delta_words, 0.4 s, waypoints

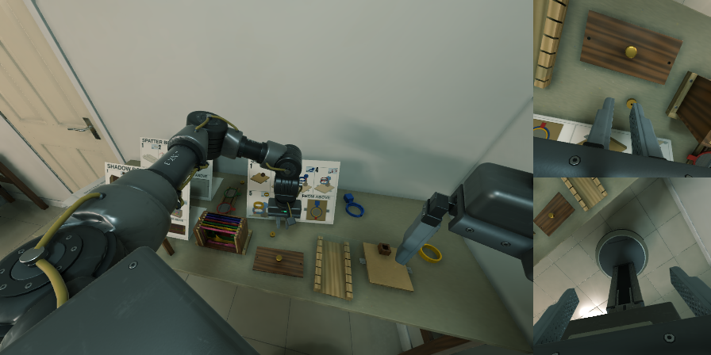R 210 213 83, 0 100 0, 81 0 -58, 110. L 61 609 445, 0 100 -1, -100 0 9, 20. Base. Head 36 40. Camera 780, 0 65 76, 100 0 0

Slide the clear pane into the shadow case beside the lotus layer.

R right 1 tipaway 0 L right 99 down 4 near 3 ccw 45 B500500500
